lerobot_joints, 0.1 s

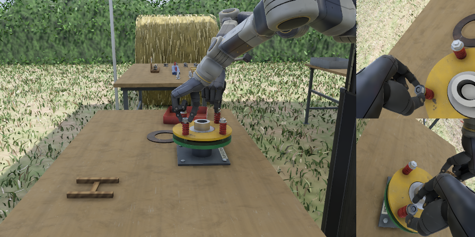R joints 47 92 -110 115 84 -34 -1, 382 -57 156, 0 -1 -100, 34 94 -1, 13, tips 15 27 124, 15 68 125, 6 43 72, -10 41 63, -22 40 57. L joints 32 95 -111 103 53 -49 70, 502 63 155, 0 0 -100, -93 35 0, 6, tips 16 -32 123, 15 -61 125, 6 -44 71, -10 -41 63, -21 -39 57. Torso joints 640. Base. Camera 552 992 424, -3 -96 -28, -100 3 -1
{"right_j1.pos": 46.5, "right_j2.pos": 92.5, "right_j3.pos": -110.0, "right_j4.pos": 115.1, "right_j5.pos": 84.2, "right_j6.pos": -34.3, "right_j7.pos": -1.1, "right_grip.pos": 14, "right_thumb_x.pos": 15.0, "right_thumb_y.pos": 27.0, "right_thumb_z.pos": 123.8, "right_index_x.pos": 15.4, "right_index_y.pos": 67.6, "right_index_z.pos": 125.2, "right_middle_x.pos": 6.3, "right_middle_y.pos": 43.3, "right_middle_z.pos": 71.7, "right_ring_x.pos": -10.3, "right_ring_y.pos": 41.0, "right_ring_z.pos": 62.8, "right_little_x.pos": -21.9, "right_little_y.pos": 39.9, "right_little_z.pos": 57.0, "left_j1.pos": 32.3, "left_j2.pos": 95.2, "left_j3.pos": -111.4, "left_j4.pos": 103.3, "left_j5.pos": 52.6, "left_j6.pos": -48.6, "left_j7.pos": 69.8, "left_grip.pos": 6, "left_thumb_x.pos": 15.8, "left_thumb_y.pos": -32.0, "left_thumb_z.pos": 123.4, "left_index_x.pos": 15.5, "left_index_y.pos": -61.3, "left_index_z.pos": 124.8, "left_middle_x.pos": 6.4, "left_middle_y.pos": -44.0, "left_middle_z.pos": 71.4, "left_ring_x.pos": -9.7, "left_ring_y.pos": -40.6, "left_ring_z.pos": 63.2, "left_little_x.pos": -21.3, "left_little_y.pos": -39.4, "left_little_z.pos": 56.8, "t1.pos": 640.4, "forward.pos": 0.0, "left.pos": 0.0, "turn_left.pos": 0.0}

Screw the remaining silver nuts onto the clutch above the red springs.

{"right_j1.pos": 45.7, "right_j2.pos": 90.9, "right_j3.pos": -108.1, "right_j4.pos": 109.8, "right_j5.pos": 101.4, "right_j6.pos": -38.6, "right_j7.pos": -27.7, "right_grip.pos": 14, "right_thumb_x.pos": 14.7, "right_thumb_y.pos": 27.8, "right_thumb_z.pos": 123.9, "right_index_x.pos": 15.3, "right_index_y.pos": 67.2, "right_index_z.pos": 125.0, "right_middle_x.pos": 6.1, "right_middle_y.pos": 43.5, "right_middle_z.pos": 73.0, "right_ring_x.pos": -10.3, "right_ring_y.pos": 41.1, "right_ring_z.pos": 64.1, "right_little_x.pos": -21.8, "right_little_y.pos": 40.0, "right_little_z.pos": 58.8, "left_j1.pos": 34.1, "left_j2.pos": 98.0, "left_j3.pos": -114.4, "left_j4.pos": 101.5, "left_j5.pos": 61.3, "left_j6.pos": -36.3, "left_j7.pos": 53.1, "left_grip.pos": 0, "left_thumb_x.pos": 15.4, "left_thumb_y.pos": -37.1, "left_thumb_z.pos": 122.1, "left_index_x.pos": 16.2, "left_index_y.pos": -55.5, "left_index_z.pos": 123.4, "left_middle_x.pos": 6.3, "left_middle_y.pos": -43.9, "left_middle_z.pos": 69.8, "left_ring_x.pos": -9.8, "left_ring_y.pos": -40.7, "left_ring_z.pos": 62.2, "left_little_x.pos": -21.0, "left_little_y.pos": -39.3, "left_little_z.pos": 56.7, "t1.pos": 641.4, "forward.pos": 0.0, "left.pos": 0.0, "turn_left.pos": 0.0}
